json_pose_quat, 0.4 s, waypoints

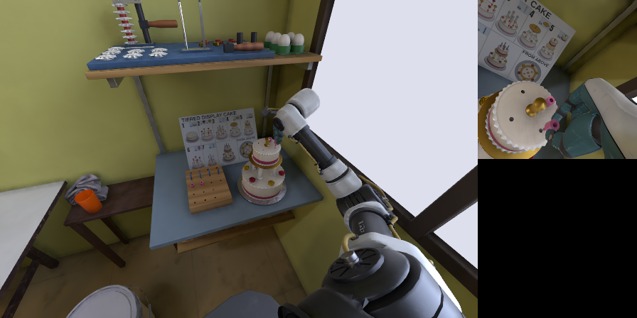R 482 -492 299, 3 -1 -100, 91 -42 3, 2, tips 15 35 124, 16 60 125, 7 45 62, -10 43 56, -22 42 51. Base. Head -32 40. Camera 65 -51 699, 65 -40 -65, -53 -85 0
{"arm": {"position": [0.482, -0.492, 0.299], "rotation": [0.011, 0.842, 0.539, 0.008], "gripper": 0.002, "thumb": [0.015, 0.035, 0.124], "index": [0.016, 0.060, 0.125], "middle": [0.007, 0.045, 0.062], "ring": [-0.010, 0.043, 0.056], "little": [-0.022, 0.042, 0.051]}, "base": [0.000, 0.000, 0.000], "head": [-0.558, 0.700]}

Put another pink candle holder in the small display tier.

{"arm": {"position": [0.481, -0.490, 0.289], "rotation": [0.017, 0.842, 0.539, 0.016], "gripper": 0.000, "thumb": [0.016, 0.045, 0.120], "index": [0.018, 0.051, 0.122], "little": [-0.021, 0.041, 0.052]}}
